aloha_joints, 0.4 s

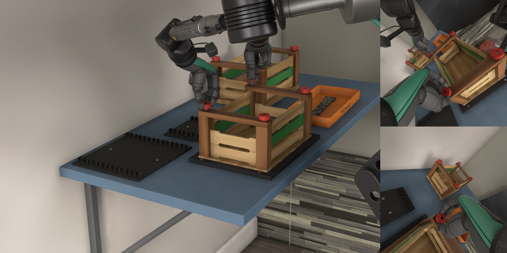R joints 73 25 -89 86 43 -104 124, 515 -130 157, -1 0 -100, 44 -90 -1, 17, tips 16 30 124, 23 64 125, 5 61 124, -10 43 56, -22 42 51. L joints 81 37 -97 69 124 -60 -77, 522 121 159, 1 -1 -100, 9 100 -1, 18, tips 16 -30 124, 24 -64 125, 6 -62 125, -10 -43 56, -22 -42 50. Torso joints 353. Base. Camera -285 1435 667, 51 -79 -35, -84 -54 -3
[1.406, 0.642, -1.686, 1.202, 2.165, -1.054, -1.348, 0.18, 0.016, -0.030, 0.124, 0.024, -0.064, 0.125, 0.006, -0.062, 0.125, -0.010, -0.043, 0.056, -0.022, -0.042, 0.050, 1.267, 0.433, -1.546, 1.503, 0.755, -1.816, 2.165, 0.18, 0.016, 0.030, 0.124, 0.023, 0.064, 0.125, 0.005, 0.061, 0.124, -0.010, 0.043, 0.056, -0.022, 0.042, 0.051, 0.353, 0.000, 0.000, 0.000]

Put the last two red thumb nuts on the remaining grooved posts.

[1.393, 0.296, -1.647, 0.673, 2.152, -1.600, -2.040, 0.03, 0.017, -0.053, 0.116, 0.022, -0.050, 0.121, 0.006, -0.053, 0.121, -0.010, -0.043, 0.056, -0.022, -0.042, 0.050, 1.270, 0.204, -1.476, 1.070, 0.963, -2.016, 2.613, 0.03, 0.019, 0.052, 0.117, 0.022, 0.051, 0.121, 0.006, 0.052, 0.120, -0.010, 0.043, 0.056, -0.021, 0.042, 0.051, 0.352, 0.000, 0.000, 0.000]
